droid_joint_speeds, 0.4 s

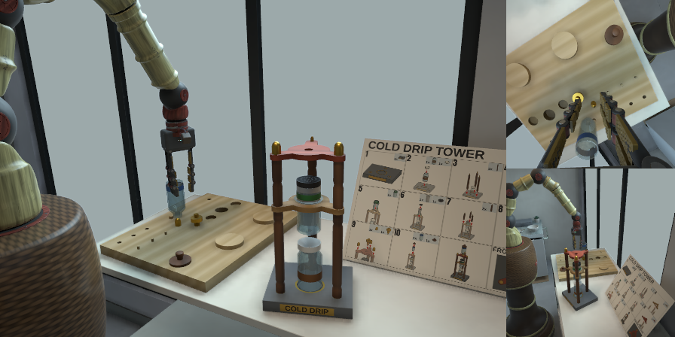R joints -15 17 38 91 0 33 -60, 550 144 978, 0 0 -100, -97 25 0, 39. Torso joints 342. Base. Camera -122 -916 1403, 64 71 -29, 73 -68 -4

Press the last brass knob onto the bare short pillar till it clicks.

[-0.20, 0.34, 0.06, -0.24, 0.02, -0.16, -0.34, 0.70, 0.000, 0.000, 0.000, 0.000]
